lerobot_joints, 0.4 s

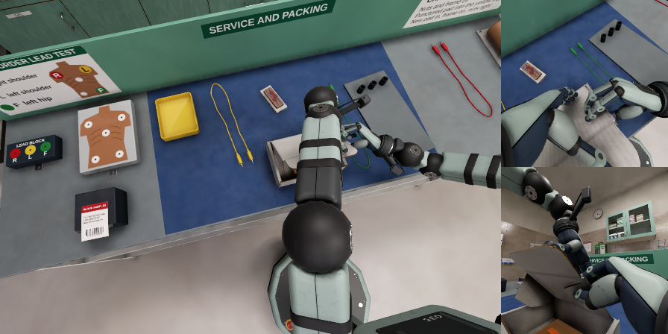R joints 88 39 47 91 -48 -4 -45, 562 -31 137, 9 93 -35, 80 14 58, 2, tips 11 30 104, 20 44 105, 5 46 104, -8 36 47. L joints 121 -4 28 62 6 -56 24, 559 -22 153, -59 -38 -71, -77 3 63, 81, tips 13 29 91, 18 -107 92, 3 -108 93, -10 -109 90. Torso joints 743. Base. Camera 350 261 779, 29 -5 -95, -24 -97 -2
{"right_j1.pos": 88.0, "right_j2.pos": 38.7, "right_j3.pos": 47.2, "right_j4.pos": 91.3, "right_j5.pos": -47.7, "right_j6.pos": -4.1, "right_j7.pos": -44.9, "right_grip.pos": 2, "right_thumb_x.pos": 10.8, "right_thumb_y.pos": 30.3, "right_thumb_z.pos": 103.6, "right_index_x.pos": 19.8, "right_index_y.pos": 43.8, "right_index_z.pos": 105.0, "right_middle_x.pos": 4.7, "right_middle_y.pos": 45.9, "right_middle_z.pos": 104.1, "right_ring_x.pos": -8.4, "right_ring_y.pos": 35.9, "right_ring_z.pos": 46.9, "left_j1.pos": 121.2, "left_j2.pos": -3.7, "left_j3.pos": 28.0, "left_j4.pos": 62.0, "left_j5.pos": 6.3, "left_j6.pos": -56.0, "left_j7.pos": 24.5, "left_grip.pos": 100, "left_thumb_x.pos": 12.5, "left_thumb_y.pos": 28.5, "left_thumb_z.pos": 91.0, "left_index_x.pos": 17.6, "left_index_y.pos": -106.9, "left_index_z.pos": 91.6, "left_middle_x.pos": 3.4, "left_middle_y.pos": -108.5, "left_middle_z.pos": 93.5, "left_ring_x.pos": -10.3, "left_ring_y.pos": -108.8, "left_ring_z.pos": 90.0, "t1.pos": 742.9, "forward.pos": 0.0, "left.pos": 0.0, "turn_left.pos": 0.0}

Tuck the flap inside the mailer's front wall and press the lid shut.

{"right_j1.pos": 88.0, "right_j2.pos": 38.6, "right_j3.pos": 47.1, "right_j4.pos": 91.0, "right_j5.pos": -47.3, "right_j6.pos": -4.2, "right_j7.pos": -44.6, "right_grip.pos": 0, "right_thumb_x.pos": 14.7, "right_thumb_y.pos": 54.4, "right_thumb_z.pos": 92.6, "right_index_x.pos": 17.3, "right_index_y.pos": 33.4, "right_index_z.pos": 100.1, "right_middle_x.pos": 4.1, "right_middle_y.pos": 31.6, "right_middle_z.pos": 95.9, "right_ring_x.pos": -8.4, "right_ring_y.pos": 35.9, "right_ring_z.pos": 46.8, "left_j1.pos": 124.5, "left_j2.pos": -2.5, "left_j3.pos": 28.2, "left_j4.pos": 72.2, "left_j5.pos": 6.1, "left_j6.pos": -45.0, "left_j7.pos": 24.0, "left_grip.pos": 100, "left_thumb_x.pos": 12.4, "left_thumb_y.pos": 29.1, "left_thumb_z.pos": 90.6, "left_index_x.pos": 17.7, "left_index_y.pos": -107.1, "left_index_z.pos": 91.7, "left_middle_x.pos": 3.4, "left_middle_y.pos": -108.4, "left_middle_z.pos": 92.6, "left_ring_x.pos": -10.4, "left_ring_y.pos": -108.7, "left_ring_z.pos": 90.0, "t1.pos": 742.8, "forward.pos": 0.0, "left.pos": -0.1, "turn_left.pos": 0.0}
